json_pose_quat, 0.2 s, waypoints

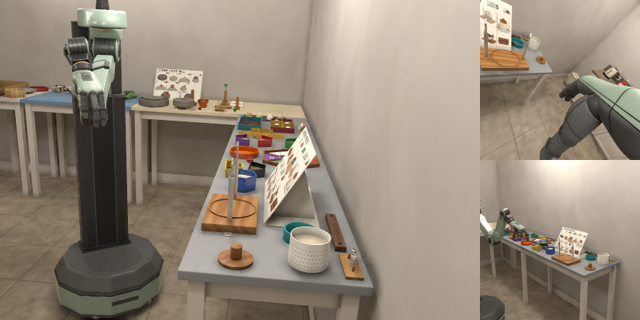R 686 -199 313, 1 0 -100, 100 1 1, 115, tips 20 -12 148, 30 123 150, 8 125 150, -13 48 81. Base. Camera 2195 -524 632, -82 50 -29, 51 86 5
{"arm": {"position": [0.686, -0.199, 0.313], "rotation": [0.002, 0.704, 0.710, 0.002], "gripper": 0.115, "thumb": [0.020, -0.012, 0.148], "index": [0.030, 0.123, 0.150], "middle": [0.008, 0.125, 0.150], "ring": [-0.013, 0.048, 0.081]}, "base": [0.000, 0.000, 0.000]}

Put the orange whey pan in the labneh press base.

{"arm": {"position": [0.686, -0.172, 0.297], "rotation": [0.017, 0.672, 0.740, 0.022], "gripper": 0.101, "thumb": [0.020, -0.003, 0.149], "index": [0.031, 0.112, 0.150], "middle": [0.008, 0.116, 0.150], "ring": [-0.013, 0.048, 0.080]}}
